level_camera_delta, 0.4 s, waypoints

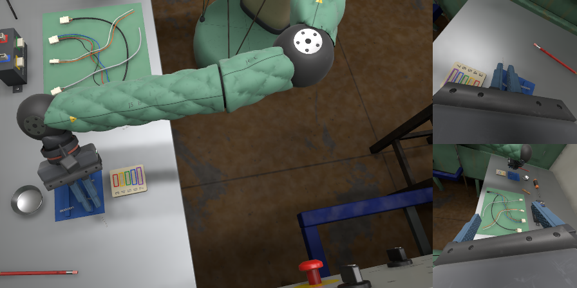R -270 539 736, 9 46 -88, -86 -41 -30, 110. L -234 727 132, 30 70 -64, -91 0 -42, 10. Camera 779, 5 94 35, 100 -5 0

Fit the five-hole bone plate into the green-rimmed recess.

R500500500 L518526466501500500500
